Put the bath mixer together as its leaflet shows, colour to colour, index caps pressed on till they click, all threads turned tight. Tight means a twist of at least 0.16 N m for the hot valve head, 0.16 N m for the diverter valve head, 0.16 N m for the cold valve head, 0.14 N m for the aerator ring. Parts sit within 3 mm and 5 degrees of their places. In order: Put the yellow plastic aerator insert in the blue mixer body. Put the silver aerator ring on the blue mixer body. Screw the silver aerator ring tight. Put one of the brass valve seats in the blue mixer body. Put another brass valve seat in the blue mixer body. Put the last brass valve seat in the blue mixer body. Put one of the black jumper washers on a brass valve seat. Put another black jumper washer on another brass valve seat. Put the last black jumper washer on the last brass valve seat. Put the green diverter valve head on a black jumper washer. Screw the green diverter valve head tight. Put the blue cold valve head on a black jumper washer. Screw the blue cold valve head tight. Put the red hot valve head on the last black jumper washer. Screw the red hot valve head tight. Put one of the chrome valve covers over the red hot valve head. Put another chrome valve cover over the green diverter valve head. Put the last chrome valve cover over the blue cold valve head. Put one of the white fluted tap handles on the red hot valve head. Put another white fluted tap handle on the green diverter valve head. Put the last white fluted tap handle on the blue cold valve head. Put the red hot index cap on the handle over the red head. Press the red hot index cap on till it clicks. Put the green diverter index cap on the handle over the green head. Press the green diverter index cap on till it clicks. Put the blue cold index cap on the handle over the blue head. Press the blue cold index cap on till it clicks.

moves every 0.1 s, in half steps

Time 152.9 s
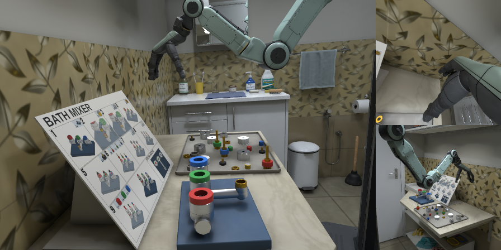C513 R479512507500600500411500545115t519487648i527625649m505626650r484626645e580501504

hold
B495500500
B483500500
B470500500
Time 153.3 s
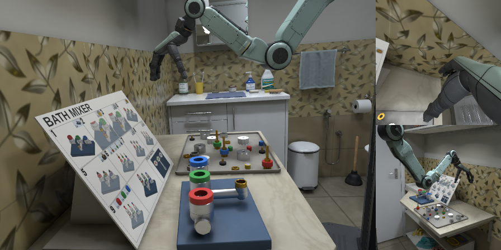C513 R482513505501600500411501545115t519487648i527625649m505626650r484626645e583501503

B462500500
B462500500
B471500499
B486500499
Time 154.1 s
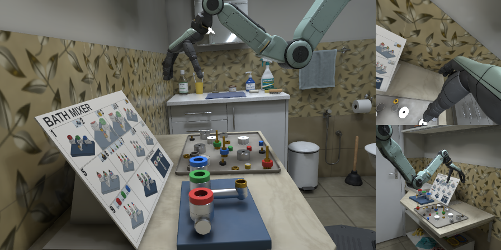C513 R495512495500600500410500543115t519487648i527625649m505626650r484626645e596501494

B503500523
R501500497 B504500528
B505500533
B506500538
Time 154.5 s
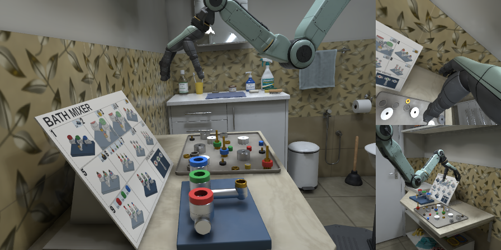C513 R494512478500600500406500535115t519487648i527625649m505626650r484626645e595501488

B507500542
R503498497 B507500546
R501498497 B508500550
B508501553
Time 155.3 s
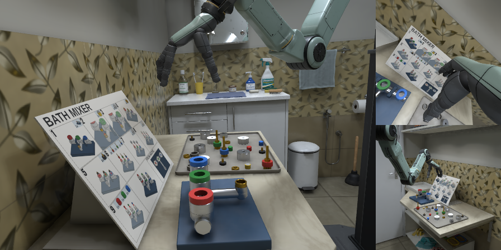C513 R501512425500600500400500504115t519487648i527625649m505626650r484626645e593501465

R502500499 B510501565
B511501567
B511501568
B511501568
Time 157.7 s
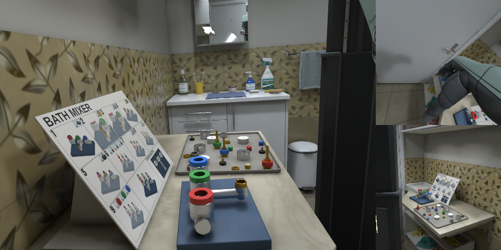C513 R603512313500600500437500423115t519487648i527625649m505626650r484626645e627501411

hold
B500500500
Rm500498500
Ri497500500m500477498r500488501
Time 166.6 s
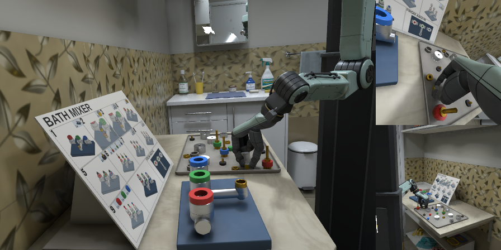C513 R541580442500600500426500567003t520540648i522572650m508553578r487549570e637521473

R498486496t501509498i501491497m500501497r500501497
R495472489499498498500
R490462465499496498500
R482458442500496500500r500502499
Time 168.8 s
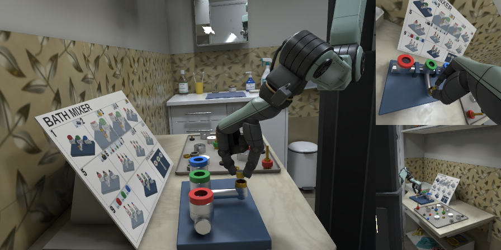C513 R524560384500600500420500560004t520540648i522571650m508554576r487552567e606510436

hold
R500500500
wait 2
R501506502
R501512502
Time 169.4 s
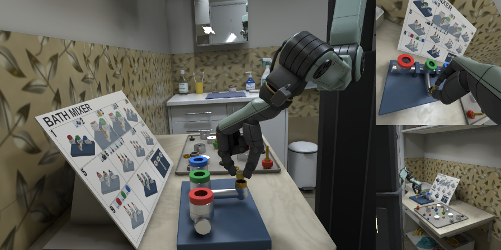C513 R524561384500600500420500560004t520540648i522571650m508554576r487552567e606510436

R501514502
R500512500t502507498i501494498
R500508500t500502499i500498499
Rt499500500i500501500
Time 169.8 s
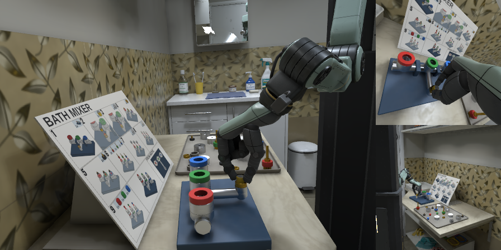C513 R524563385500600500420500560005t520539648i522572650m508554576r487552567e606511436

R500502500t500499500
Ri500501500
Rt501499500i500501500
Rt500497500i499503500
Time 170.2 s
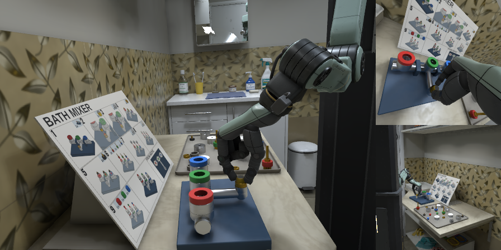C513 R524563385500600500420500560007t520537648i522573650m508554576r487552567e606511436

Rt500495500i499505500m500499503r500498503
Rt500496500i499505500m500500505r500497507
Rm500497507r500497508
Rm500499508r500499507
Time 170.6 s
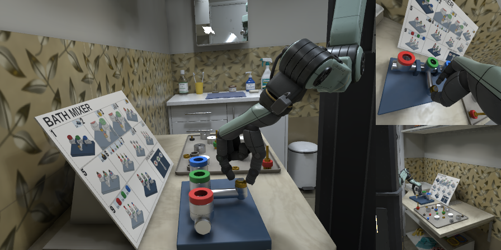C513 R524563385500600500420500560013t520533648i521579650m508552581r487549574e606511436

Rm500501505r500500505
Rm500502504
Rm500500503r500500502
Rm499500502
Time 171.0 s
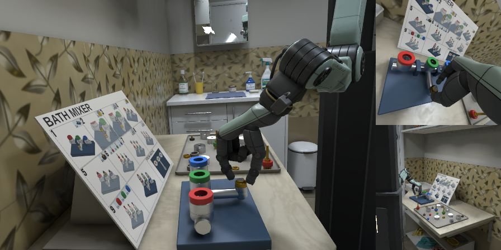C513 R524563385500600500420500560014t520533648i521579650m508553587r487549579e606511436

R499498503500498500500m499500502
R501484513500496500500
R504472529500494500500t500497500i499503500m500500501
R505474557500490500500t500494500i499506500
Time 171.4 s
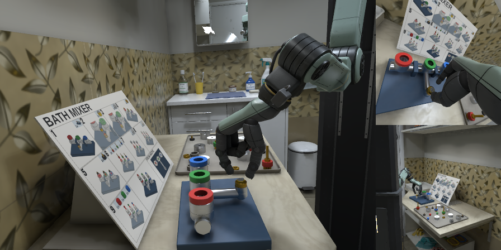C513 R525561386500600500419500558014t520533648i521579650m508552589r487549579e607512439

R504482581500486500500t500492500i499508500
R506488597500484500500
R507490603500484500500
R507494603500486500500
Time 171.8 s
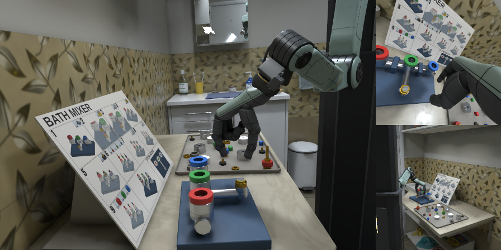C513 R526557408500600499412500547026t519525648i520588650m508552589r487549579e616518455

R507496603502486499500
R508498605502486499500
R508498605501486502500
R507500603501484502500
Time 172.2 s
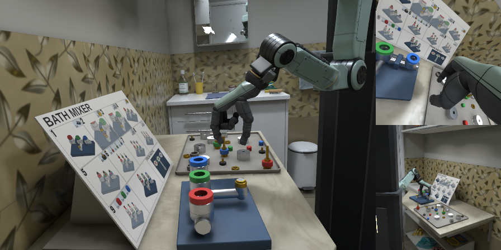C513 R527556431500600499407501537027t519524648i520588650m508552589r487549579e628521467

R509500603500484500500
R508502601502486499500
R507502599503488501500
R506502595501488502500
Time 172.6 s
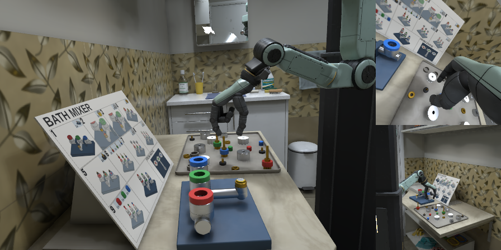C513 R529556454501600499403501526027t519524648i520588650m508552589r487549579e639521472

R507502593501486502500
R506504591503486501500
R506504591503488501500
R506506591502488499500
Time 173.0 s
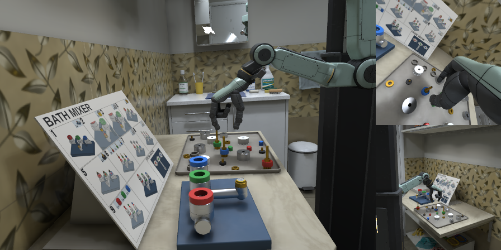C513 R530557475500600499401500516027t519524648i520588650m508552589r487549579e644520470

R506506591502488499500
R506506591502488499500
R507506593502486499500
R506508597501486502500
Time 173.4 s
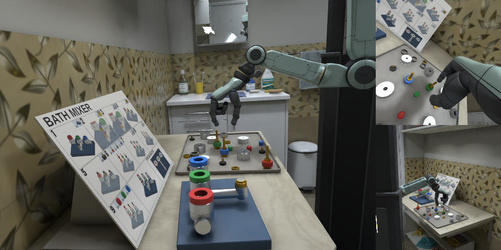C513 R532558495501600499400501505027t519524648i520588650m508552589r487549579e640521468

R506512602500486500500
R506514602502486499500
R507518599502484499500
R507522593502484499500
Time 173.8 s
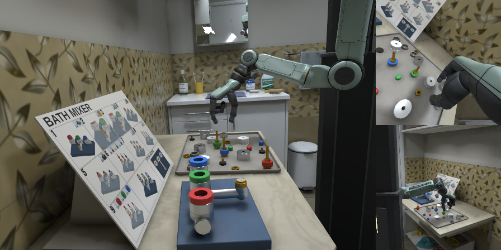C513 R533561518500600499400500494027t519524648i520588650m508552589r487549579e630521474

R505528574502486499500
R503532553502486499500
R503530532502488499500
R503524512502492499500
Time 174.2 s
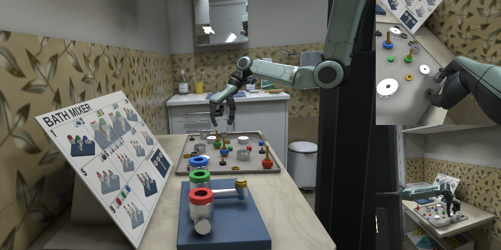C513 R534568531500600499401500483027t519524648i520588650m508552589r487549579e623520481

R501514502
hold
R499502498
hold
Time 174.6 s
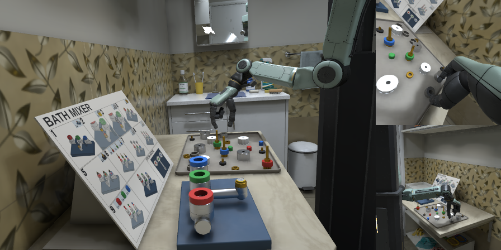C513 R534570531500600500402500481027t519524648i520588650m508552589r487549579e623520481

hold
hold
R502514499
R504528498
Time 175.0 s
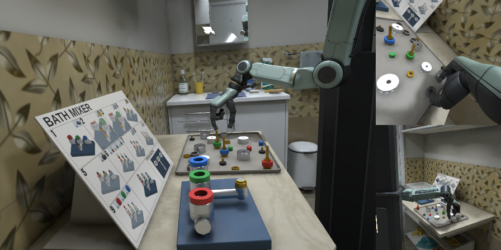C513 R534572531501600500402501481027t519524648i520588650m508552589r487549579e623520481

R502534499
R500534500
R500526500
R500518500
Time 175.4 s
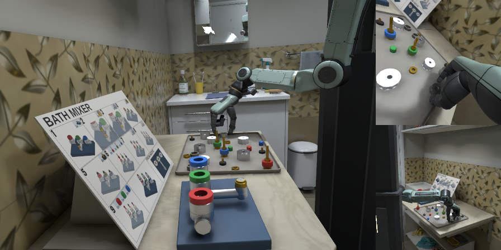C513 R534579531501600500402500481027t519524648i520588650m508552589r487549579e624520481

hold
hold
hold
Rt500504500i500497500
R500502500t500507500i500493500
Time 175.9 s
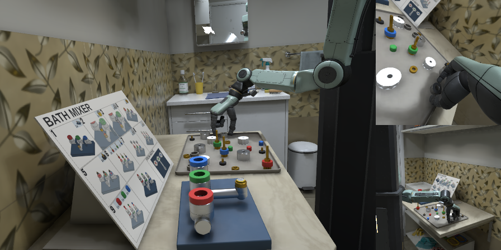C513 R534580531500600500402500481026t520525648i520587650m508552589r487549579e624520481

Rt500505500i501490500
Rt500504500i500495500
Rt500503500i500496500
Rt499500500
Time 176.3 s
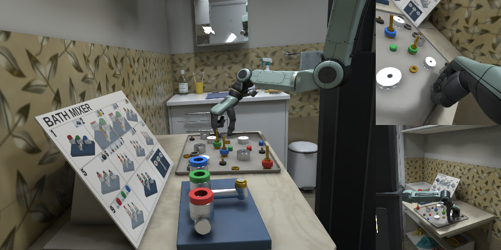C513 R534580531500600500402500481017t520530649i520580650m508552589r487549579e624520481

Rt500504499i501493498m500500498r500500498
Rt501508498i502489497m500500496r500500496
Rt501510497
Rt501512498i501490498m500500496r500500497
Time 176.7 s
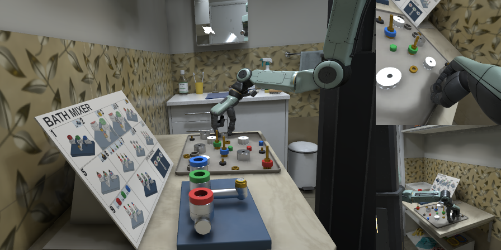C513 R534580531500600500402500481015t519531648i521578650m508553586r487549576e624520481

Rt501511498m500500496r500500497
Rm500500496r500500497
Rm500500496r500500497
R505492496500496500500m500500496r500501497
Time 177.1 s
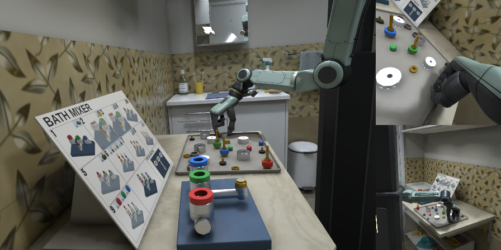C513 R534580531500600500402500481015t519531648i520578650m508553582r487549573e624520481

R511478489500488500500
R514470470500478500500m500501497r500501497
R517470443500470500500
R518472419500466500500
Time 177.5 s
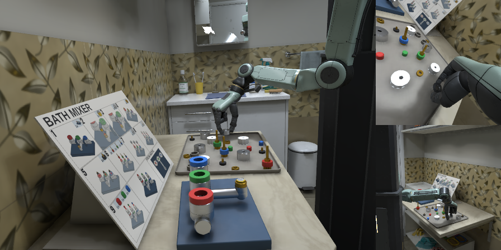C513 R537574524500600501406500466015t519531648i520578650m508554577r487550569e626520479

R514476405500464500500m500501499r500502499
R508478397497464499500
R505480394497464499500
R503482394497462499500
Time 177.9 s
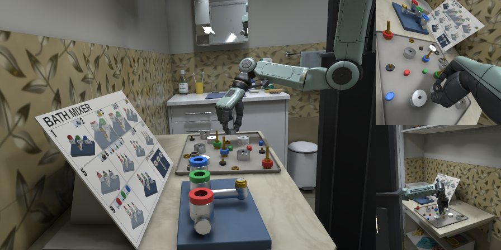C513 R539569505500600501417500445016t519531648i520578650m508554576r487552568e631521473

R501482395497462499500
R499484394497464499500
R498486392497464499500
R496486393498464501500
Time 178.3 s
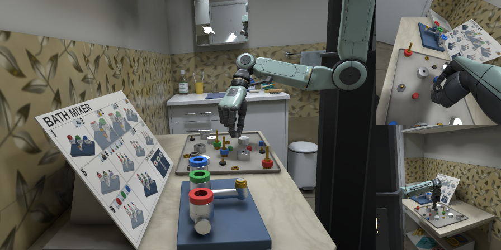C513 R540565478501600501438501421016t519531648i520578650m508555576r487552568e632521471

R494486394498464501500
R492486395496464500500
R491486393496464500500
R490486394497464499500
